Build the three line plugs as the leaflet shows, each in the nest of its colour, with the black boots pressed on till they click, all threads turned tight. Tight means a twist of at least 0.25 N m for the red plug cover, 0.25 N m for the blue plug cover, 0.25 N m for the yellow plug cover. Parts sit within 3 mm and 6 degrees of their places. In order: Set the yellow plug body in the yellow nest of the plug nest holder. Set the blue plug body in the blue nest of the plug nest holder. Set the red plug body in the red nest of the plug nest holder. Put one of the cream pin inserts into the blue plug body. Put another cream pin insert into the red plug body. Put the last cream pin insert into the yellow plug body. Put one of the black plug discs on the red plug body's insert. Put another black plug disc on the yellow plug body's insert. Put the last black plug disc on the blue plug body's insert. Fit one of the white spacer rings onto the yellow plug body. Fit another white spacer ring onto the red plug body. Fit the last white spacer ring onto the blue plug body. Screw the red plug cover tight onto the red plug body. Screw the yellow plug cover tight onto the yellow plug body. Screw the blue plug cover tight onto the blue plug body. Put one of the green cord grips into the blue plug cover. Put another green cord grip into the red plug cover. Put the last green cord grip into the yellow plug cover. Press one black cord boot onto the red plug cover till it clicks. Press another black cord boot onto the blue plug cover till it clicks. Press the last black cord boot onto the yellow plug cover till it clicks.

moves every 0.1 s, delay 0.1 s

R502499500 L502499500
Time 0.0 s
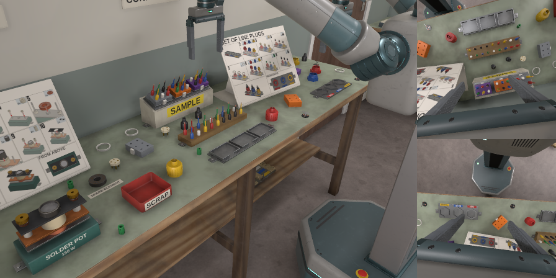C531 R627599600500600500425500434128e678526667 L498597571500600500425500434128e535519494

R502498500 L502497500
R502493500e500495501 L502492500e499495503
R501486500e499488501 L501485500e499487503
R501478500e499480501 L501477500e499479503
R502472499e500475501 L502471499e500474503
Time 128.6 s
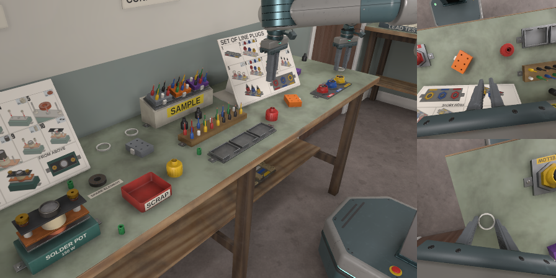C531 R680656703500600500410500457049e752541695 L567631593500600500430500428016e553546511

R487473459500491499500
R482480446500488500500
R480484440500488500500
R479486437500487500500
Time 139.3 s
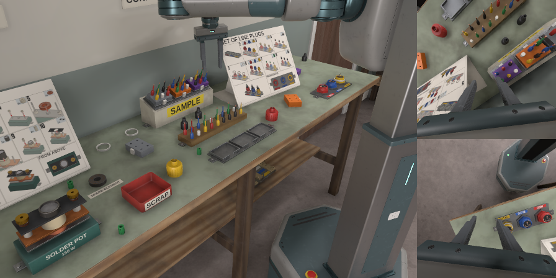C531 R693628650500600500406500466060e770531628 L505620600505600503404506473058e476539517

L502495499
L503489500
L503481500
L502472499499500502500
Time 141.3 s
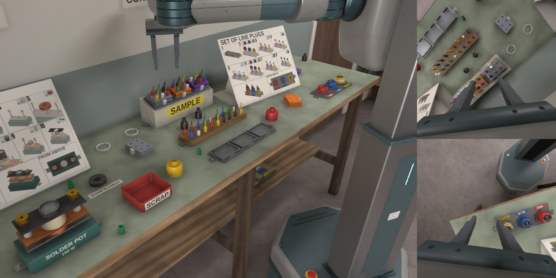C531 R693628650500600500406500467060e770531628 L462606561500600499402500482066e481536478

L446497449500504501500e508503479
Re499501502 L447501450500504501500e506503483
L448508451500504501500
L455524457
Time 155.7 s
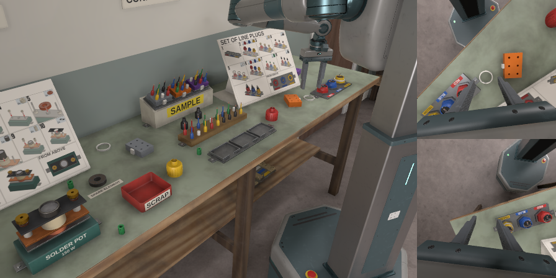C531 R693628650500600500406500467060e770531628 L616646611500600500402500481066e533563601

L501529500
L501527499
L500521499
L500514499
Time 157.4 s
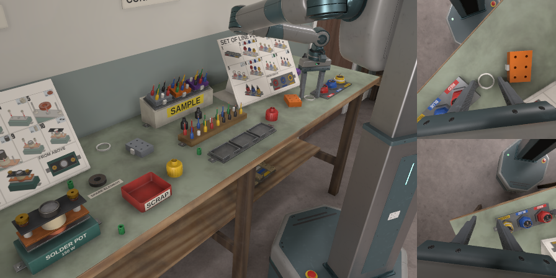C531 R693628650500600500406500467060e770531628 L616657611500600500401500483066e534570599

L500489498500524500500
L500490499500533500500
L499492499500541500500
L499495499500546500500
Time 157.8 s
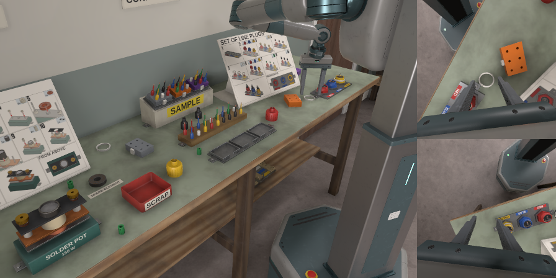C531 R693628650500600500406500467060e770531628 L617654611500600500401500511066e535565601

L499497499500547500500e505479508
L499498499500546500500
L500500499500542500500
L500508499500531500500
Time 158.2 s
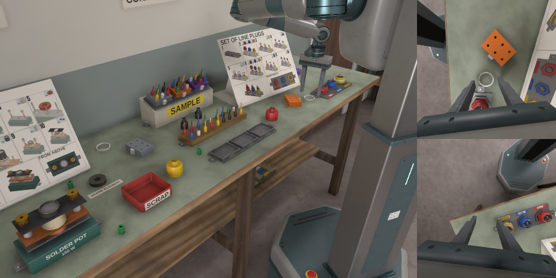C531 R693628650500600500406500467060e770531628 L616653611500600500419500559066e536559603

L500516499500519500500
L499518499
L499515498
L499509499
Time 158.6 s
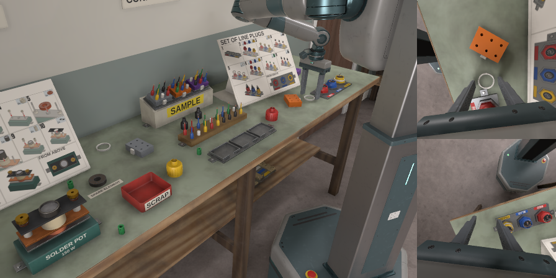C531 R693628650500600500406500467060e770531628 L617657611500600500434500575066e537559604

L499505499500500500481
hold
hold
hold
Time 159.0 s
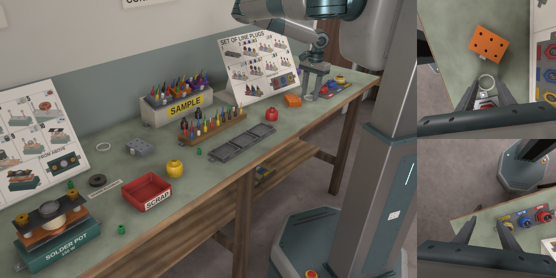C531 R693628650500600500406500467060e770531628 L616659611500600500434500575049e537560604

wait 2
L500494498
L500486498
L500470499
L501459500501499500500e498471505
L506456503500490500500
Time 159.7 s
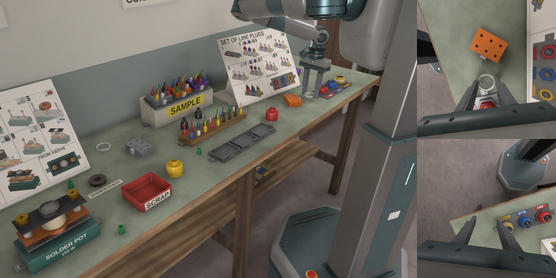C531 R693628650500600500406500467060e770531628 L617655611500600500434500575049e537558604

L513462508500479500500
L521475513500465500500
L527487518500455500500
L531496520500449500500e529514510
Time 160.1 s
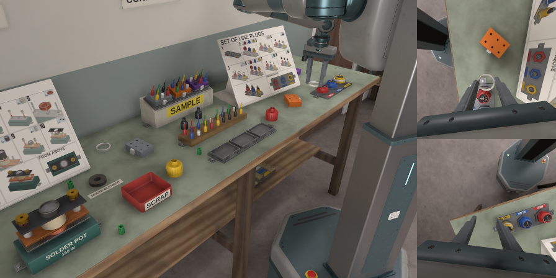C531 R693628650500600500406500467060e770531628 L621643614500600500417500556049e539551606

L532499520500448500500e529516509
L528500518500453500500e528514508
L523501514500460500500e523512506
L517500510501471500500
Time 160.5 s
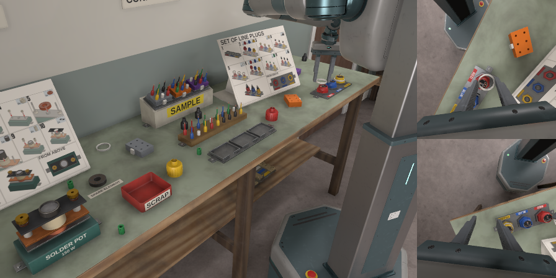C531 R693628650500600500406500467060e770531628 L631642621500600500400500504049e548555609

L511500507501480499500
L506499504501489499500
hold
hold
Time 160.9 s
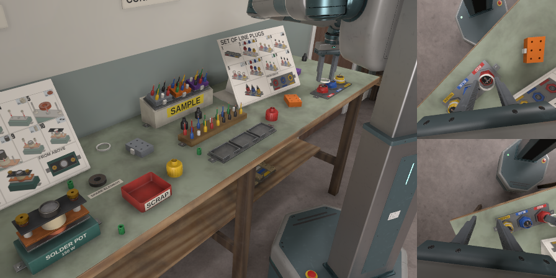C531 R693628650500600500406500467060e770531628 L635643623500600500402500482049e552558610

hold
hold
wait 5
L499504499
L498509500
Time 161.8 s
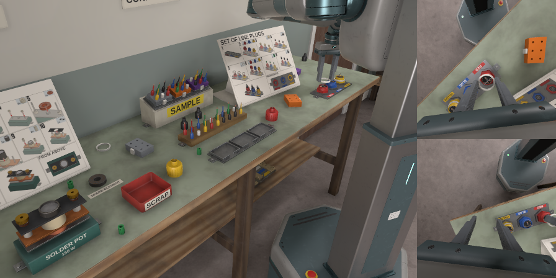C531 R693628650500600500406500467060e770531628 L635643624500600500402500481049e552558610

L498515500
L498518500
L499518499
L499517498
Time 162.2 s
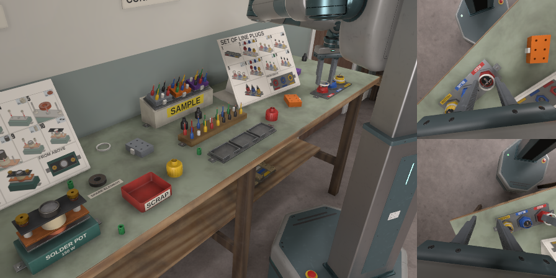C531 R693628650500600500406500467060e770531628 L635647624500600500402500481049e552561610

L499515498
L499513499
hold
L500504499
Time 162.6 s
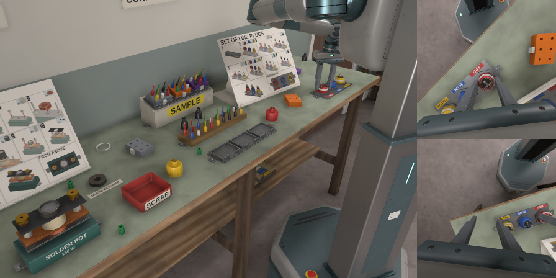C531 R693628650500600500406500467060e770531628 L634652624500600500402500481049e553564609

hold
hold
L500500499500500500511
hold
hold
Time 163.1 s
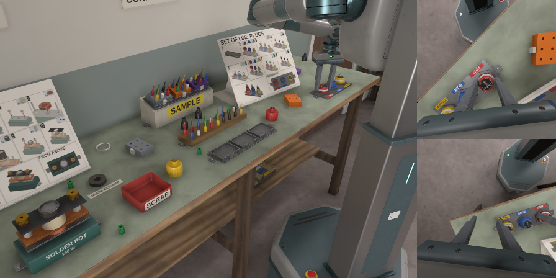C531 R693628650500600500406500467060e770531628 L634653624500600500402500481051e553565609

hold
L499498498
L499492498
L499484499
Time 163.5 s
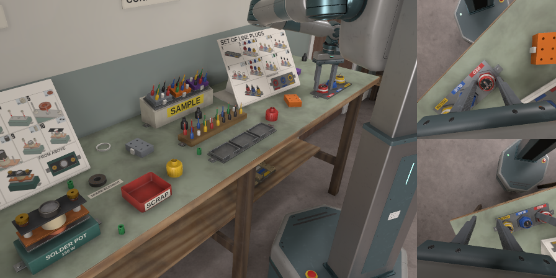C531 R693628650500600500406500467060e770531628 L635653624500600500402500481060e553565609

L499472499e498481504
L498462498
L492454495
L483454489
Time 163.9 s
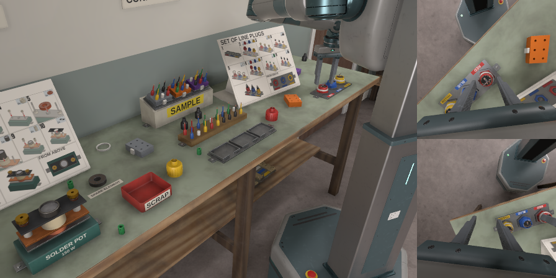C531 R693628650500600500406500467060e770531628 L634644624500600500402500481060e552560610

L466465482500499500500
L450481473500499500506
L439493467500498500500e442492474
L435498464e439492469
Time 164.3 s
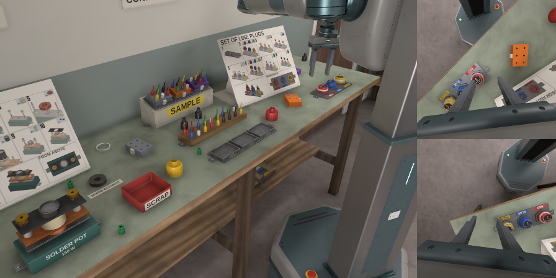C531 R693628650500600500406500467060e770531628 L623634618500600501402501481066e542553607

L434499464499498501500
L434500463
L434501463
L433501463499499500500
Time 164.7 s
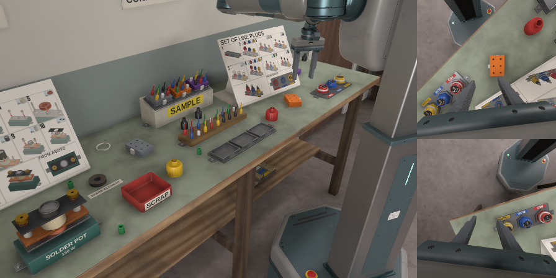C531 R693628650500600500406500467060e770531628 L602634607500600501402500479066e522551596

L433501462500498500500
L433501463e443491437
L433500463
L433500463499498501500
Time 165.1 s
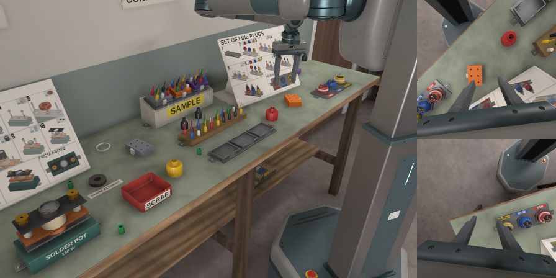C531 R693628650500600500406500467060e770531628 L580635596500600501403501477066e501549578

L434500463
L433501463
L434501463500499500500e465487412
L434501463500498500500
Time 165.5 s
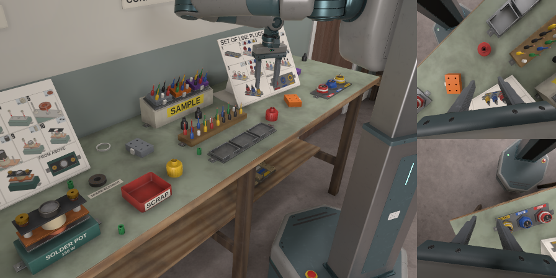C531 R693628650500600500406500467060e770531628 L558635584500600500403500476066e485546553

L434500463
L434500463
L433500463500498501500
L434501463
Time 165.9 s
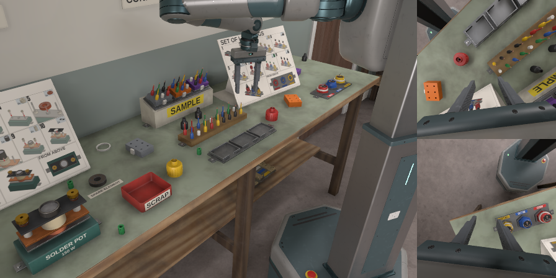C531 R693628650500600500406500467060e770531628 L537635573501600500403501474066e477542522

L434501463500498501500
L434501464
L434500464
L434500464500498501500
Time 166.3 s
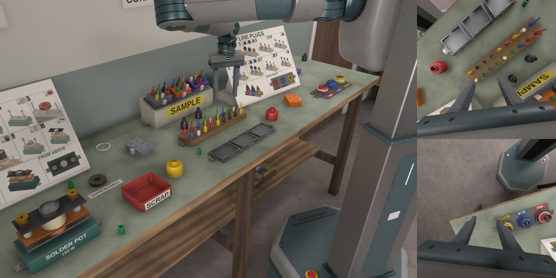C531 R693628650500600500406500467060e770531628 L515636562500600500404501473066e478541493

L434500463
L434501463
L434500463499498500500e517500458
L433500463e516502464
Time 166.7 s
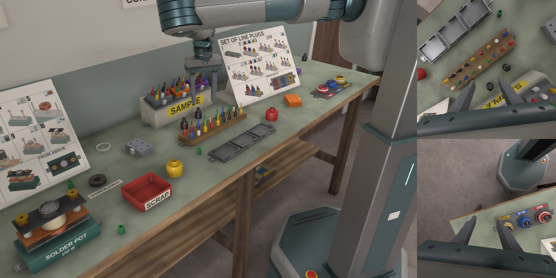C531 R693628650500600500406500467060e770531628 L493636550500600500404500471066e483539472

L434500464500498501500
L434500463
L435501463500499501500
L434500463500499501500e506500489
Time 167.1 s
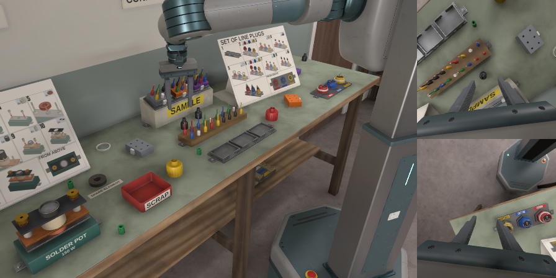C531 R693628650500600500406500467060e770531628 L472637539501600500405501469066e488540461

L434500464500498501500e504502493
L434500464e502503497
L434500464500498501500e499502502
L435500464e495501509
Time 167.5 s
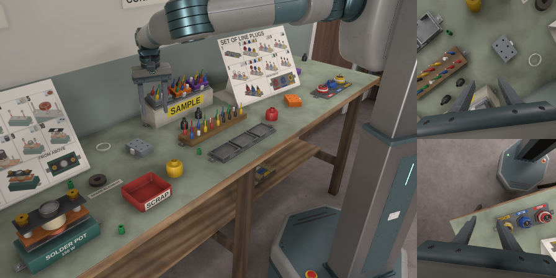C531 R693628650500600500406500467060e770531628 L453637529501600501405501468066e490540458

L434500464e492501515
L434500464499499501500e490501521
L434499464499498501500
L436501465
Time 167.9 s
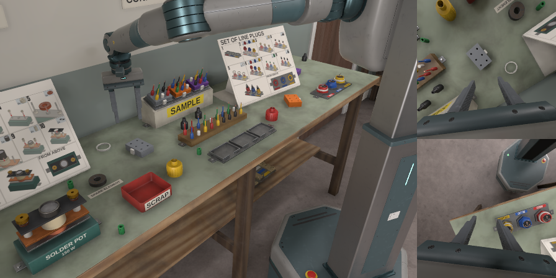C531 R693628650500600500406500467060e770531628 L428638516501600501406501466066e488540461

L445508470
L457515477500499502500
L472518485
L485517492
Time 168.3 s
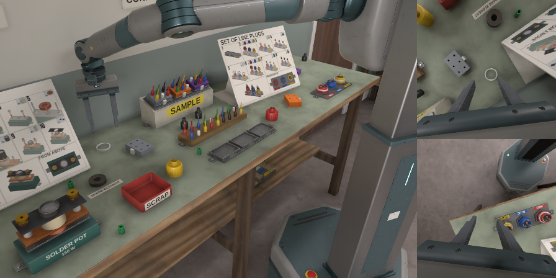C531 R693628650500600500406500467060e770531628 L411641507501600501406502465066e483540473

L494512497
L498506499
hold
hold
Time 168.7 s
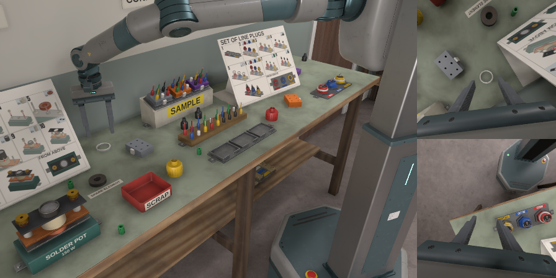C531 R693628650500600500406500467060e770531628 L408645506500600500406500465066e481541479

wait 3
L502498500
L503498501
L504498501
hold
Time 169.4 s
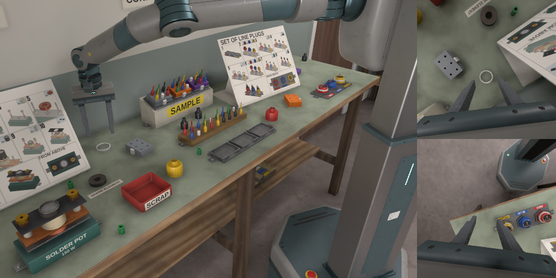C531 R693628650500600500406500467060e770531628 L408645506500600500406500465066e481541479

hold
hold
L501498499
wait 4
L501503499
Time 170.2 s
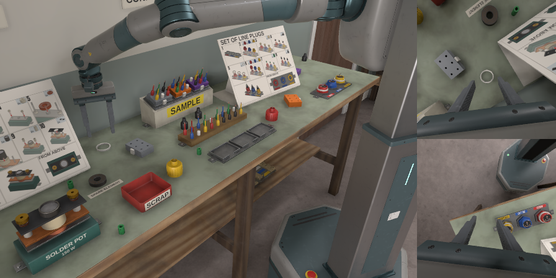C531 R693628650500600500406500467060e770531628 L409645506500600500406500465066e481541479

L501508499
L501517499
L500525500
L500528499e496512523
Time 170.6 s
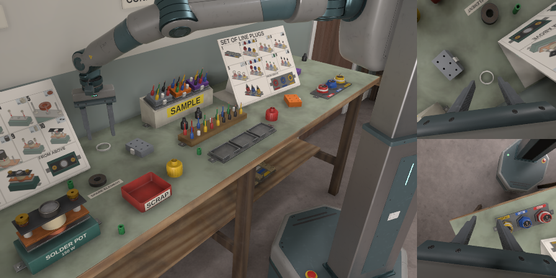C531 R693628650500600500406500467060e770531628 L409648506500600500406500465066e480541481

L500526499e496515520
L500520499
L501514499
L501507499
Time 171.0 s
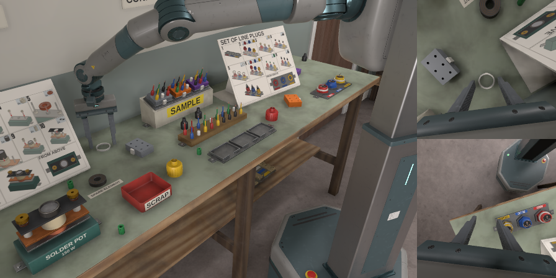C531 R693628650500600500406500467060e770531628 L408658506500600500406500465066e479545487

hold
hold
hold
L501499499499500500480
hold
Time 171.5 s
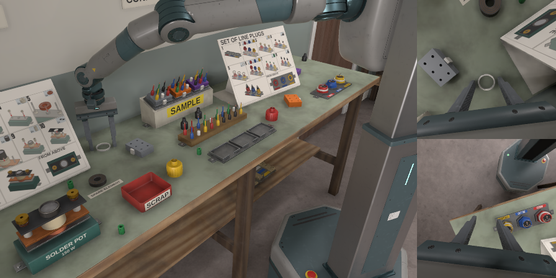C531 R693628650500600500406500467060e770531628 L408659506500600500406500465066e479547488

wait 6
L501498499
hold
hold
L501492499
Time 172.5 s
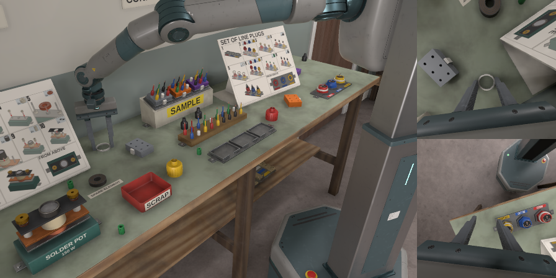C531 R693628650500600500406500467060e770531628 L408659506500600499406500465049e479547489

L501484499
L501469499
L504455501
L512447505
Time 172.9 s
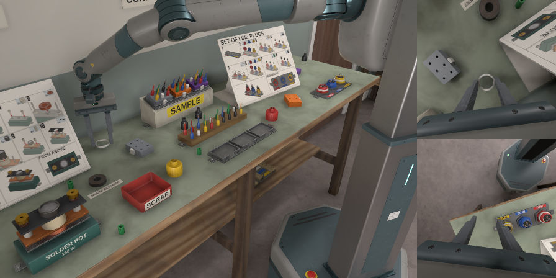C531 R693628650500600500406500467060e770531628 L408654506500600499406500465049e479545486

L522447511
L537460519
L549475527
L558488532
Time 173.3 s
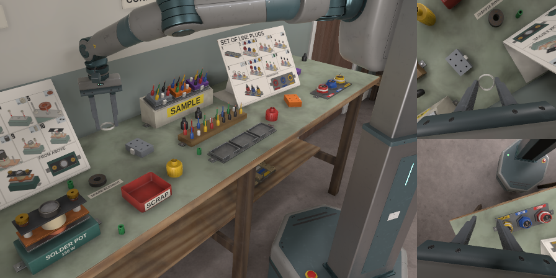C531 R693628650500600500406500467060e770531628 L416639510500600499406500465049e483539472

L563495535501500500500
L565498535e508497481
L566499535e506498487
L566500535e503500493
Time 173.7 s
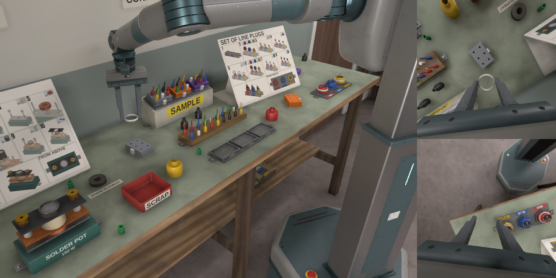C531 R693628650500600500406500467060e770531628 L435637521499600499407499465049e487537462

L566500536e500500498
L566500536e498501503
L566500536e496502508
L566500535
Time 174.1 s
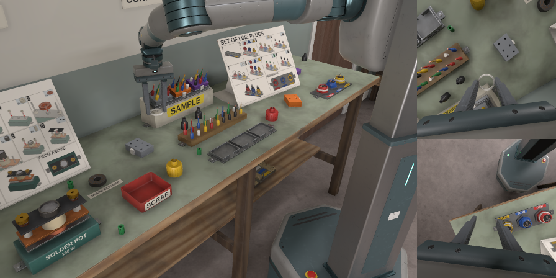C531 R693628650500600500406500467060e770531628 L453637531499600500407499464049e488536460

L566500534
L566500535
L565500535
L565500535
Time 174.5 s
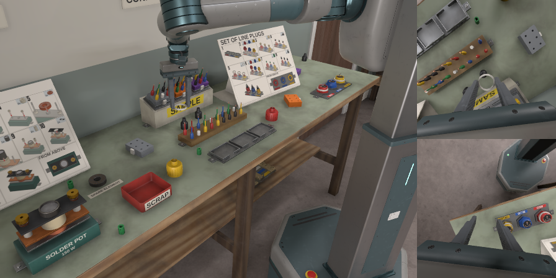C531 R693628650500600500406500467060e770531628 L477637544499600500407499464049e486537465

L565500535
L565500535
L565500535
L565500535e485511557
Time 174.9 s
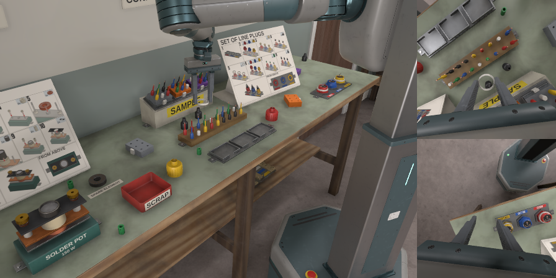C531 R693628650500600500406500467060e770531628 L498638555499600500407499465049e482539476

L565499535e487510564
L564499535
L564499535
L564500535
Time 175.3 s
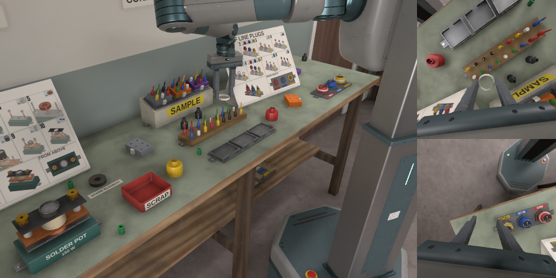C531 R693628650500600500406500467060e770531628 L519638567499600500407499464049e477542495

L565500535
L565500534e508515585
L565500534e514515586
L565500534e521516587
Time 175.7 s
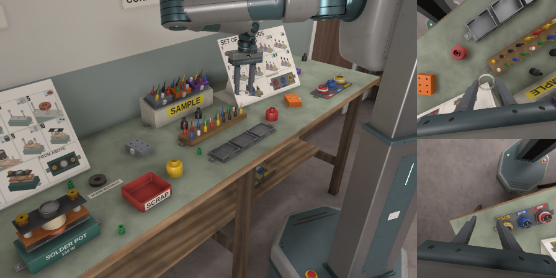C531 R693628650500600500406500467060e770531628 L537638577500600500407499464049e477548521

L565500535e526516585
L565500535e532516583
L564499535e538514580
L564499535e542513576
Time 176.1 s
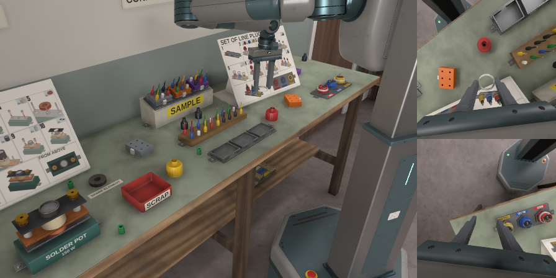C531 R693628650500600500406500467060e770531628 L558638588500600500406499465049e485553549

L564500534e546513571
L564500534e550512567
L564500534
L565500534
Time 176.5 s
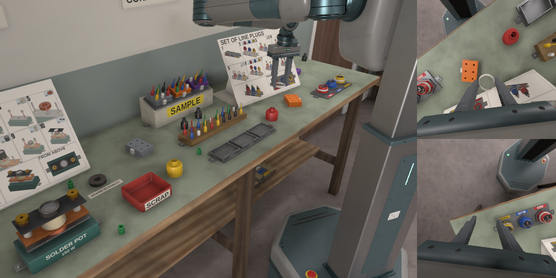C531 R693628650500600500406500467060e770531628 L578639600499600499407499464049e499557573

L564500534
L564500534
L564499534e560505544
L564499534e561504540
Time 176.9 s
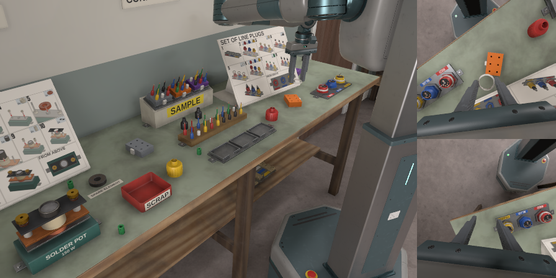C531 R693628650500600500406500467060e770531628 L602639613500600499407499464049e518560591

L563499535e562503536
L563500535e563504532
L563500534e564503528
L563500534e566502525
